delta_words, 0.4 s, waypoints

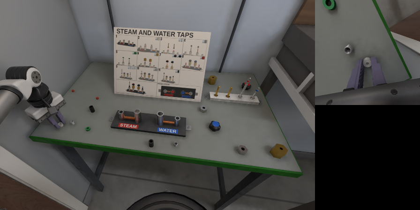R -397 498 382, 0 100 1, -44 1 -90, 17. Base. Head 8 46. Camera 516, 0 72 70, 100 0 0

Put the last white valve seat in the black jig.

R right 16 up 27 close 6 B500500500
